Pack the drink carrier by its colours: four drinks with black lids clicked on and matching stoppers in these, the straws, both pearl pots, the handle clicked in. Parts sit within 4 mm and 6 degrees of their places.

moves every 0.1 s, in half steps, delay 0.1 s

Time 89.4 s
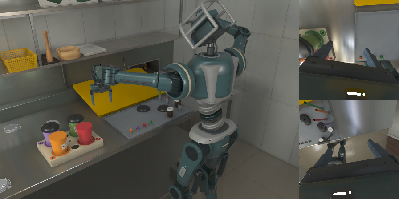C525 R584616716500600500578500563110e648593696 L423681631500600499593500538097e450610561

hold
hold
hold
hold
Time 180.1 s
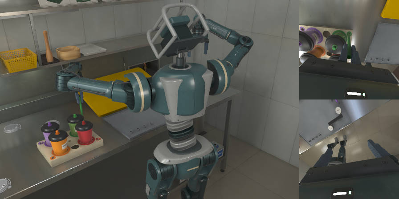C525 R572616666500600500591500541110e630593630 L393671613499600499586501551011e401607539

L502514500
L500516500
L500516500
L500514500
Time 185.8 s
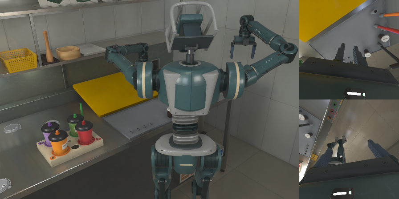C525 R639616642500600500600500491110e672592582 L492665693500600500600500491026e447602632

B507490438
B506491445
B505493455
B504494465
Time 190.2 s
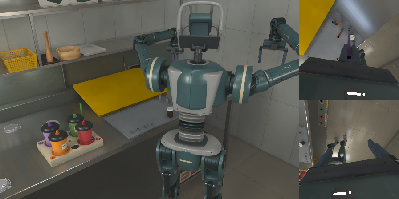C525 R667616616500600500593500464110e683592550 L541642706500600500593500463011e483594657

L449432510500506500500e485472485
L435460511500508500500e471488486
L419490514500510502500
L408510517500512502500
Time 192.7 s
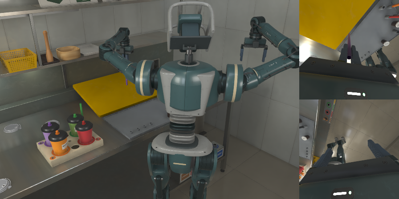C525 R642616632500600500598500481110e669592569 L451641698499600500592501460011e432599626

B476528575
B476529577
B476529577
B476529577
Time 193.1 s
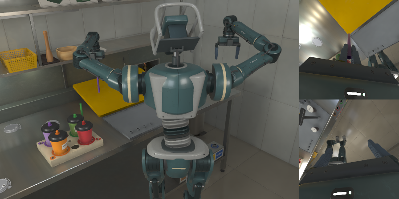C525 R607616644500600500600500504110e648592589 L406641666499600499598501481011e404599591

B476529574
B477528573
B479525567
B481523561
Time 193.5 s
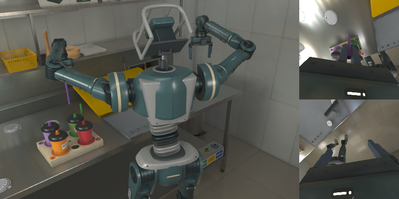C525 R569616648500600500596500527110e621592605 L368641623499600499600501505011e384599550

B484521554
B487517545
L500500502 B489514537
B492511527
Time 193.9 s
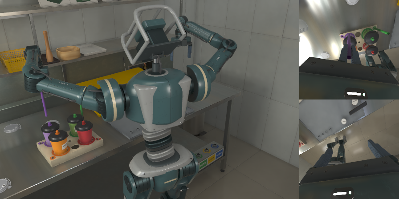C525 R541616646500600500590500543110e600592612 L348641587499600499598501521011e376599518

B495507516
hold
hold
hold
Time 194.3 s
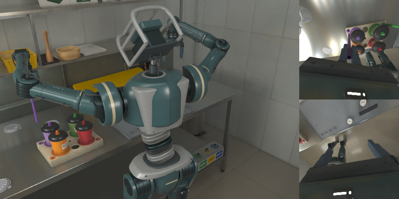C525 R532616644500600500588500548110e593592613 L342641574499600499596501527011e374599507

hold
hold
hold
hold
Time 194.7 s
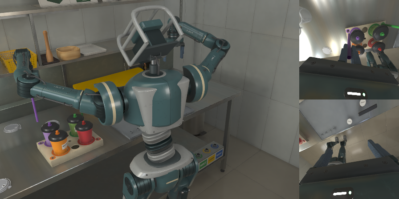C525 R533616644500600500588500548110e593592613 L342641575499600499596501527011e374599507

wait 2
L500500500
hold
L498506496
L497512492
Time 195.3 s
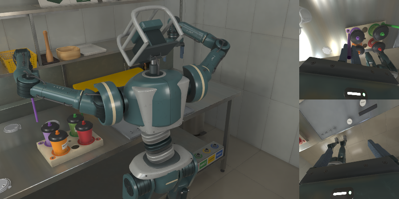C525 R533616644500600500588500548110e593592613 L342641575499600499596501527011e374599507

L497526488
L497538488
L497554492
L498568498
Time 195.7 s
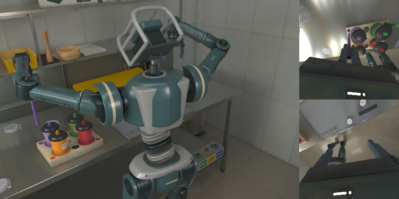C525 R533616644500600500588500548110e593592613 L342646572499600499596501527011e373601504

L498572500
L498572500
L500564498e498512496
L500552498e498510498
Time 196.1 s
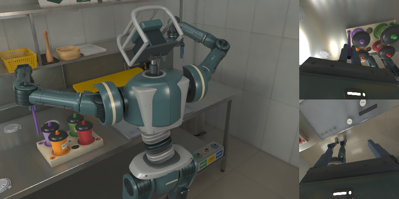C525 R533616644500600500588500548110e593592613 L341662572499600499596501527011e372607503

L500532500
L500520500
L500510500
hold
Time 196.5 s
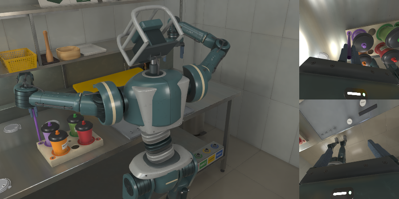C525 R533616644500600500588500548110e593592613 L341670572499600499596501526011e372609503

hold
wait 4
L500504500
L500510500
L500516500
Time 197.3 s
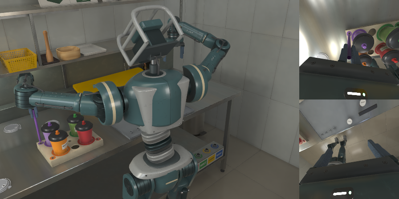C525 R533616644500600500588500548110e593592613 L342671572499600499596501526011e372609503

L502516500
L500516500
L500514500
hold
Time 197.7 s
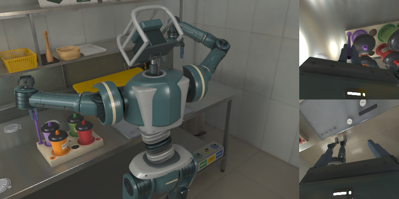C525 R533616644500600500588500548110e593592613 L342675572499600499596501526011e372610503

hold
L500500500
hold
L500502500
L500508500
L500514500
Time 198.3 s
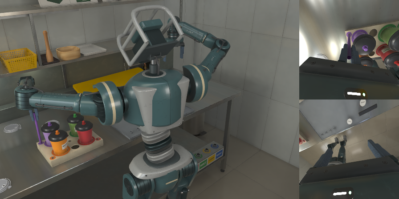C525 R533616644500600500588500548110e593592613 L342676572499600499596501526011e372611503

L498524500
L498532500
L500528500
L500518500
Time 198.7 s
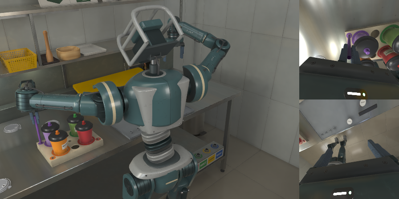C525 R533616644500600500588500548110e593592613 L342682572499600499596501526011e372612504

L500508500
L500502500500500500527
hold
hold
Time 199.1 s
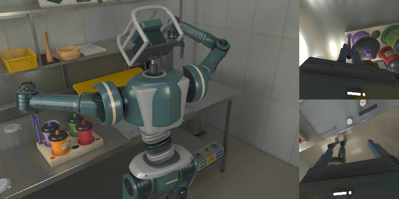C525 R533616644500600500588500548110e593592613 L342683572499600499596501526019e372613504

hold
hold
hold
hold
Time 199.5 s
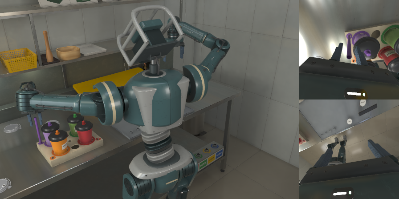C525 R533616644500600500588500548110e593592613 L342683572499600499596501526038e372613504

L500492500
L500478500
L500458500
L500442500e502478494
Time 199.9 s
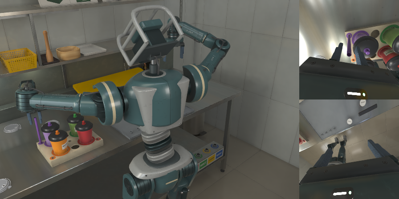C525 R533616645500600500588500548110e593592613 L342680572499600499596501526038e372613504

L500434500e502474498
L504436500e502478498
L510444507e502482504
L521454516500498500500e504482506
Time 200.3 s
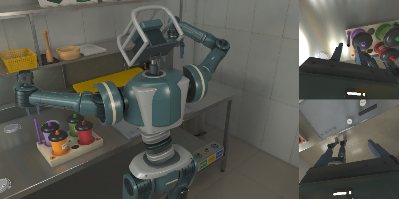C525 R533616644500600500588500548110e593592613 L342666572499600499596501527038e372608503

L542466533500496500500
L561478549500494500497
L574492562500494500500
L581504566500492498500
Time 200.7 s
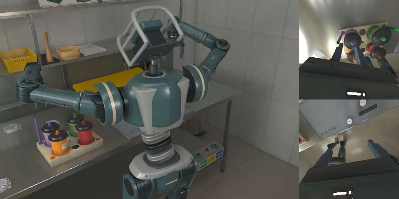C525 R533616644500600500588500548110e593592613 L352659580499600499595501530035e373605506

L585512568500492498497e510492553
L583514566500494500500e514488557
L581516566500494500497
L578518562502492498500
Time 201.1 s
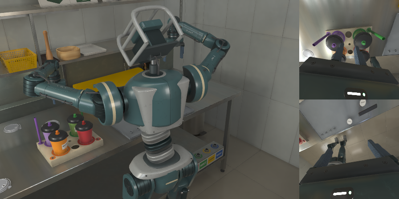C525 R533616644500600500588500548110e593592613 L371662595499600499594501535029e375603518

L568518555502494498497
L553512542500496500500
L536508529
L521504518502498500500
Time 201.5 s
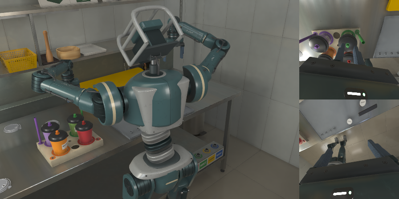C525 R533616645500600500588500548110e593592613 L385665606500600499592501539026e379603530

L508502507
L502500502
hold
hold
B500499499
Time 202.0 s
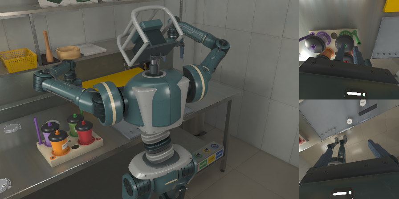C525 R533616644500600500588500548110e593592613 L387665608500600500592500539026e380604532

B502497494
B506493484
B510489472
B513484461
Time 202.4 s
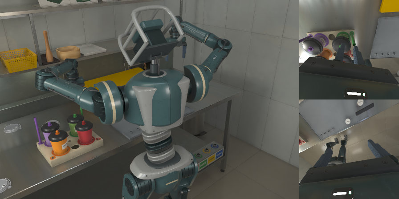C525 R538616645500600500589500545110e596592613 L391665614500600501593500536026e381604536

B516479452
B519475444
B521472436
B522470431
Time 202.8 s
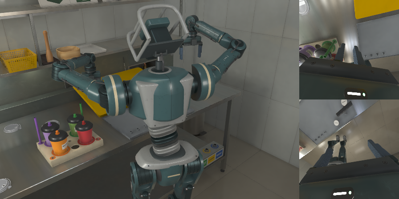C525 R563616650500600500595500530110e614592609 L413665642500600500598500521026e390604564

B524468426
B525467423
B525467423
B524467425
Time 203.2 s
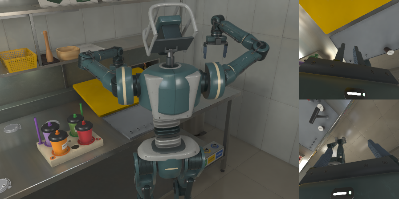C525 R601616650500600500600500507110e640592598 L452666676500600500600500498026e412604605

B523468428
B521471434
B520474439
B518477446
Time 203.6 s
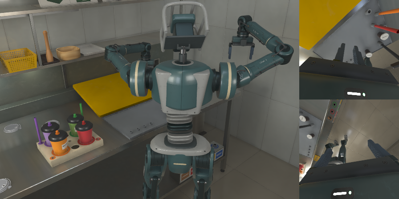C525 R635616641500600500599500486110e663592581 L496665698500600500597500477026e442604638

B515481455
B511486466
B508490476
B504495487
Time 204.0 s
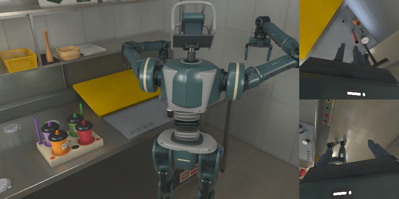C525 R655616632500600500596500473110e675592568 L524665707500600500593500464026e465604656

hold
hold
hold
hold
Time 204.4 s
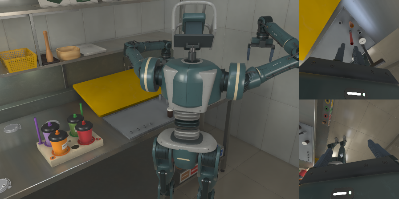C525 R656616631500600500596500472110e677592566 L526665707500600500593500463026e468604659

hold
L500500500
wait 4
L504506500
L506514500
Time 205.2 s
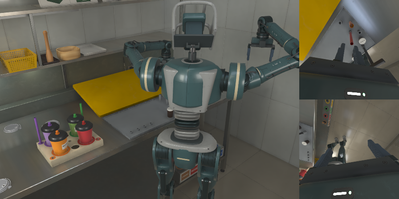C525 R656616631500600500596500472110e677592566 L526665707500600500593500463026e468604659

L510526501
L512538501
L508548501
L502554500500500500497
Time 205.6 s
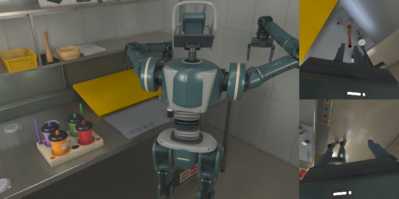C525 R656616631500600500596500472110e677592566 L528671707500600500593500463026e470606660

L500546500
L500536500500500500497
L500524500
L500514500500500500497
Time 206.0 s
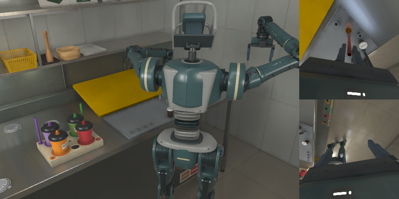C525 R656616631500600500596500472110e677592566 L529681707500600500593500463020e471611661

L500508500
L500502500500500500497
L500500500
L500500500500500500497
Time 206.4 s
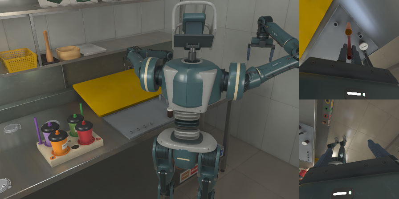C525 R656616631500600500596500472110e677592566 L529683707500600500593500463014e471612661

hold
L500498500500500500497
L500492500
L500482500e500482498
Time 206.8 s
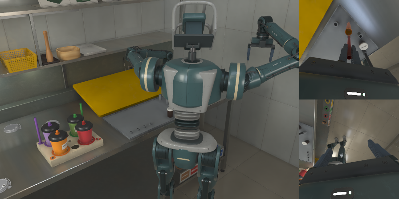C525 R656616631500600500596500472110e677592566 L529683707500600500593500463011e471612661

L500464500e496478496
L502450498e496478496
L500444498e496478496
L496442498e494474494
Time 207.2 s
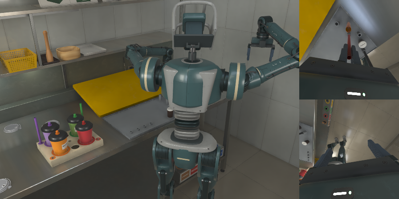C525 R656616631500600500596500472110e677592566 L529676707500600500593500463011e470608660

L489442491
L477444480
L462444465
L447444454500498500500
